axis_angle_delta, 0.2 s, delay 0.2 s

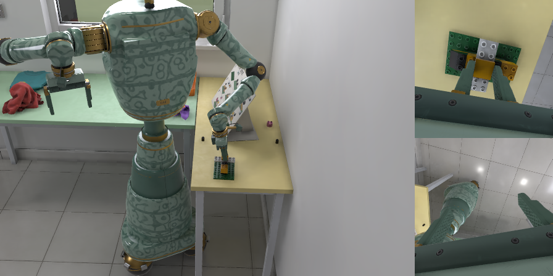R 361 -391 527, 1 0 -100, 0 -100 0, 110. L 274 245 79, 10 18 -98, 88 -47 0, 31. Base. Camera 1621 -495 1233, -74 36 -57, 42 91 2

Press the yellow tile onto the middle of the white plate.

right position: 0.0 0.0 0.0
left position: 0.0 0.0 -0.9; gripper: 0.0
base: 0.0 0.0 0.0
